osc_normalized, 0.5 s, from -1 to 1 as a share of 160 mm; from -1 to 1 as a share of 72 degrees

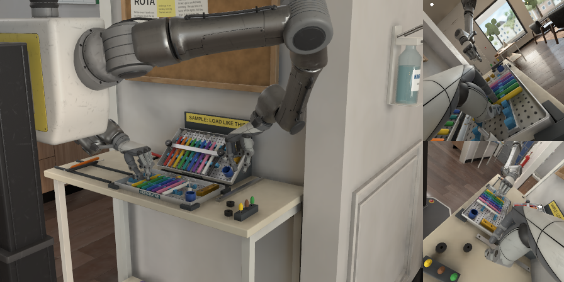R 474 -271 116, 0 0 -100, 0 100 0, 6, tips 16 33 134, 18 62 135, 7 48 68, -11 46 60. L 434 78 26, 1 -45 -89, -1 89 -45, 0, tips 17 -40 134, 17 -62 135, 7 -49 68, -11 -47 60. Camera -645 -1021 545, 77 59 -25, 60 -80 -1

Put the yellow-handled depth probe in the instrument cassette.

[0.000, 0.000, 0.000, 0.000, 0.000, 0.000, 0.90, 0.000, 0.000, 0.000, 0.000, 0.000, 0.000, 0.000, 0.000, 0.000, 0.000, 0.000, 0.000, 0.001, 0.000, 0.003, 0.000, 0.000, 0.000, 0.94, -0.012, 0.092, 0.018, -0.011, -0.055, 0.020, 0.000, 0.000, 0.000, 0.000, 0.000, 0.000]
